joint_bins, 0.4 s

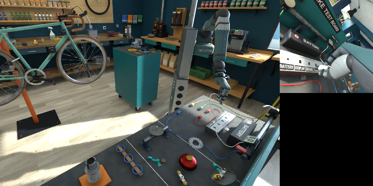R joints 93 61 90 -26 -14, 24 -694 141, -17 -32 -93, 14 -94 30, 3, tips 16 35 125, 15 61 125, 6 45 62. Torso joints 857. Base. Camera -402 -1492 597, -8 87 -49, 99 11 2

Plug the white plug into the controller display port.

122 131 113 149 80 0 128 128 128 128 128 128 128 128 128 128 128 128 128
